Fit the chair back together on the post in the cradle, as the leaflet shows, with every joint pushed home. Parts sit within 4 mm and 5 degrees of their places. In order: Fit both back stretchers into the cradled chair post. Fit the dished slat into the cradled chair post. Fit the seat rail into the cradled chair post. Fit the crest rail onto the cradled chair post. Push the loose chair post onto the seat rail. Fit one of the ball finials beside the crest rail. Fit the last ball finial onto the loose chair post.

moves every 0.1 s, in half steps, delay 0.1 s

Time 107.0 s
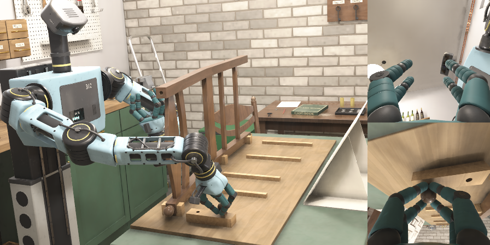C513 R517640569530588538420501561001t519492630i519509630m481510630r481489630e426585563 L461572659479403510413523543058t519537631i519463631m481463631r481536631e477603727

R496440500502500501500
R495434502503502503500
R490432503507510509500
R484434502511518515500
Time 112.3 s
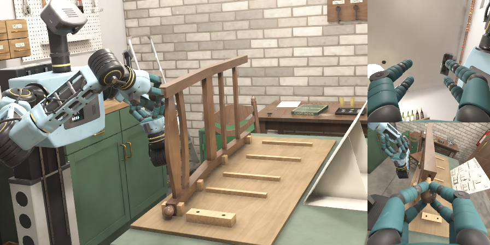C513 R475558575541545579591471470000t519493630i519508630m481510630r481489631e389575535 L461572659479403510413523543058t519537631i519463631m481463631r481536631e477603727

R502500516
R504500517
R504500517
R502498516
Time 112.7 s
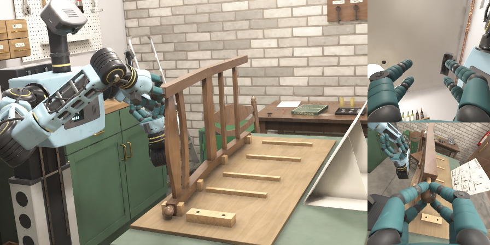C513 R476558577540546579591470471000t519493630i519508630m481510630r481489631e390575535 L461572659479403510413523543058t519537631i519463631m481463631r481536631e477603727

R502498516
R502498516
R502500516
R502500516
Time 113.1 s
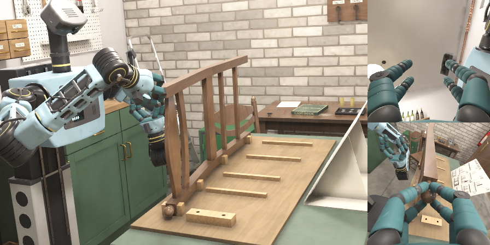C513 R477558579540546579591470471000t519493630i519508630m481510630r481489631e391575535 L461572659479403510413523543058t519537631i519463631m481463631r481536631e477603727

R502500516e500498500
R502498516
R502498511
hold
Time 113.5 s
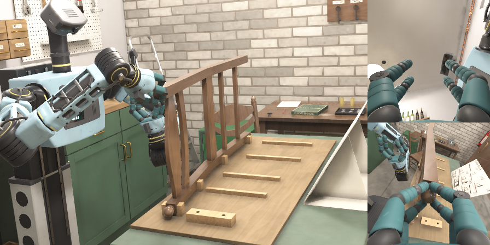C513 R478558582540546579591470471000t519493630i519508630m481510630r481489631e391575535 L461572659479403510413523543058t519537631i519463631m481463631r481536631e477603727

hold
hold
R499498504501500498500t499503499i500493497m500491497r500510496
R499498504500500496500t499497500i500500499m500498499r500503498
Rt499491501i500508501m500506501r500495500
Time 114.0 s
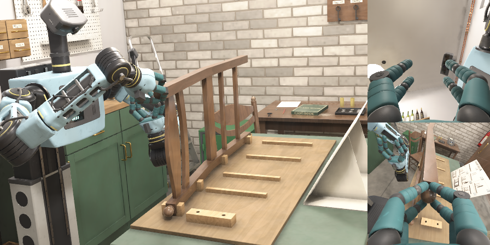C513 R478558582540546579591470471000t519492630i519508630m481510630r481489631e391575535 L461572659479403510413523543058t519537631i519463631m481463631r481536631e477603727

R499500504t499489501i500511501m500509500r500492500
Rt499489501i500511501m500510500r500492500
R497498503i500508500m500508500r500492500
R495494496501500503500t500486500i500515500m500515500r500485500
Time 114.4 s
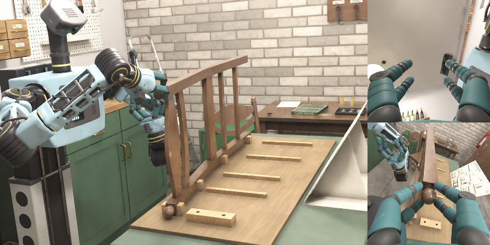C513 R478558582541545579590468471021t518481631i519518631m481518631r481482631e391575535 L461572659479403510413523543058t519537631i519463631m481463631r481536631e477603727

R491490486t500483500i500518500m500518500r500482500
R482482469501500503500m500515500
R474474456
R466464439
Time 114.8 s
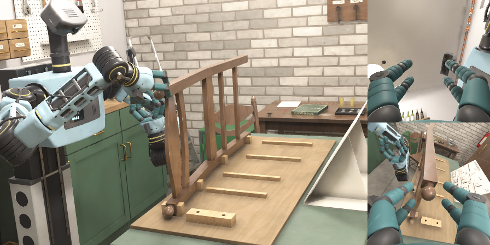C513 R476557579540545579591470471054t518464631i519535631m481535631r481465631e391574535 L461572659479403510413523543058t519537631i519463631m481463631r481536631e477603727

R462458432
R462458432
R466462439
R473472453
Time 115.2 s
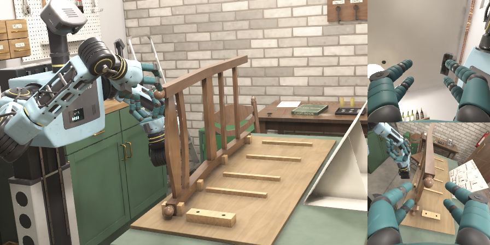C513 R471550568541545579591470471058t518463631i519537631m481537631r481463631e388572534 L461572659479403510413523543058t519537631i519463631m481463631r481536631e477603727

R480480469
R489488483
hold
hold
